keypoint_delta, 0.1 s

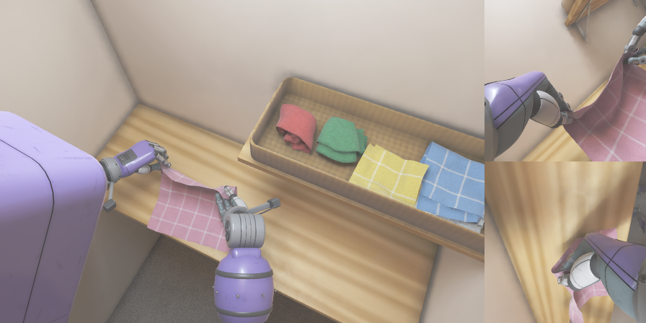R -79 840 384, -38 26 89, 10 97 -24, 0, tips 15 42 124, 21 51 126, 3 47 126, -13 47 121. L -251 838 471, 40 86 31, -67 51 -54, 0, tips 14 -40 125, 22 -49 125, 4 -48 126, -12 -46 121. Base. Camera 1748, -4 87 49, 100 5 0

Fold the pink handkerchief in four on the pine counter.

R499508501505502502505502501t501517493i499487495m501494497 L502509501495502501494502501t503479492i498511496m501507496r500500500 B500500500
